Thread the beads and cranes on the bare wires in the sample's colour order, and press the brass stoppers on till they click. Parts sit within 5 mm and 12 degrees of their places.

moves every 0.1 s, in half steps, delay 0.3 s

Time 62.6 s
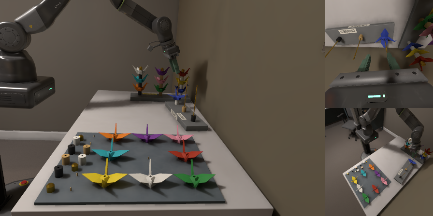C517 R521542536538592509477500597048e422437523

R497520387
R497520387500504500500
R500518389
R500518389500502500500
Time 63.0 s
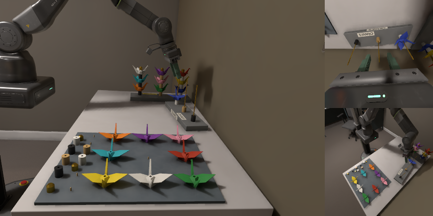C517 R521544512538592508480500598048e423436512

R498518389500504500500
R498516389
R498516389
R500518389498504500500
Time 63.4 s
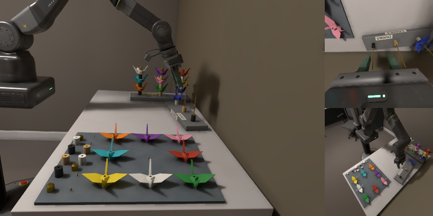C517 R522549488538592508481499598048e427437500

R500518391
R498518391500504500500
R498518389
R498518389500502498500
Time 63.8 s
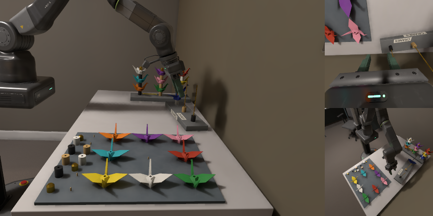C517 R522553464538592506484500599048e429441487

R498516391500504498500
R498518391
R500518391498502500500
R498518391498504500500
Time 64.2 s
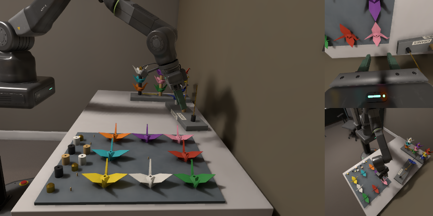C517 R522557440539592506486499599048e432447473

R498516391
R498516391500502500500
R498518391500504500500
R498520391
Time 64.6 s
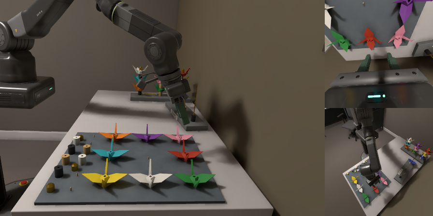C517 R522562416539592505488500599048e434457460

R499522401
R499524415500502498500
R498522438
R497520460
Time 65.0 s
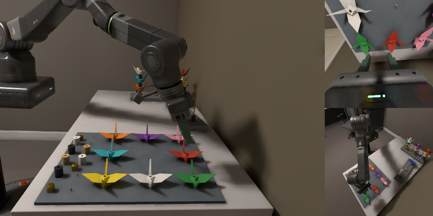C517 R522566392538592505490499599048e435471447

R499518480
R499514490
R498506498
R498500502
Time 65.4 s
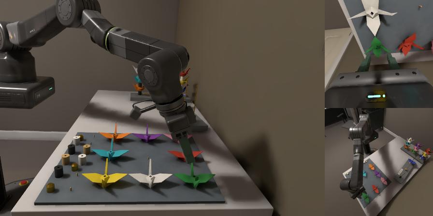C517 R522571380539592505490499600048e435485438

hold
hold
hold
hold
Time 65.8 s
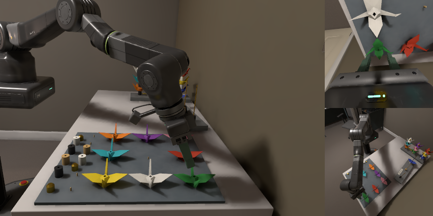C517 R522573379539592504491499600048e435488438

hold
R497496504
hold
R499496504
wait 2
R498506500
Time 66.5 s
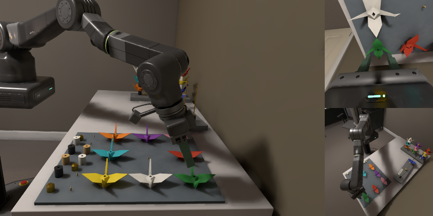C517 R522573379539592504491499600048e435487438

R498516500
R498530498
R498540498498500500500
R498544500
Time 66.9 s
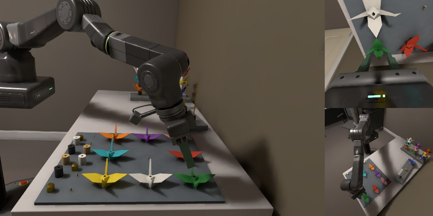C517 R522574379539592504491499600048e435488438

R498536502
R498528502
R498520500
R498512502
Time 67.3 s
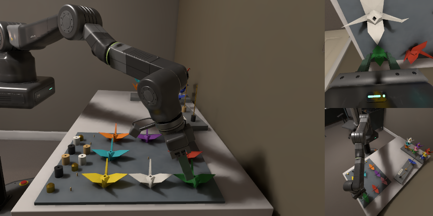C517 R522583379539592504491500600048e436494437

R498506502
R498500502
hold
R496498502500500500487
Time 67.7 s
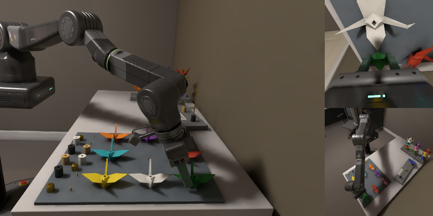C517 R522587379539592504491500600048e437498437

hold
R498496500
hold
hold
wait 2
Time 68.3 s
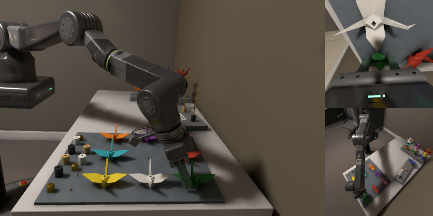C517 R522588379539592504491500600048e437498437

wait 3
R498486502
R499472504
R498450514
R498436531
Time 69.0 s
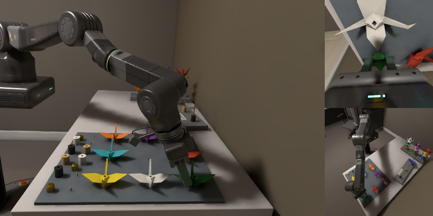C517 R522588379539592504491500600036e437498437

R501430556
R502438580500498500500
R503448598
R501456603500496500500
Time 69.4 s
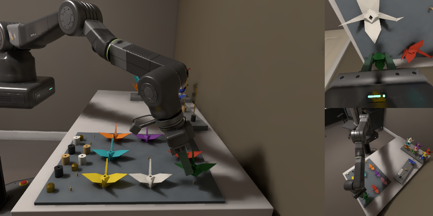C517 R522579382539592504491500600036e436489439

R501462605
R503464604500496500500
R504464606
R502464607500496500500
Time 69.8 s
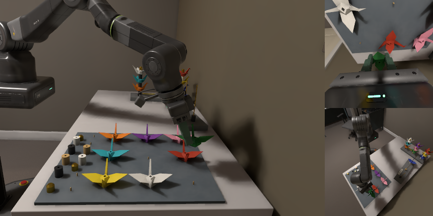C517 R523567401539592504489500599036e436469450

R502464607
R504464606502496502500
R504462606
R503464604500496500500
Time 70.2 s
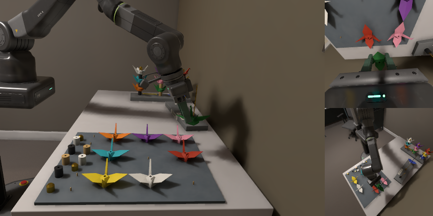C517 R524560423539592505487501599035e434456463

R504464606
R504464606500496500500
R502464607
R501464605500496500500
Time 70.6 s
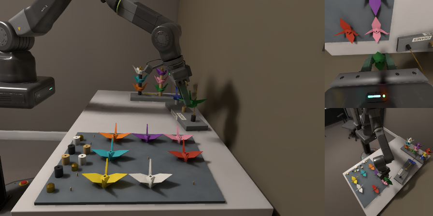C517 R525553446539592506484500599035e432447476

R503464604
R503466604500496500500
R503466604
R504468606502496500500
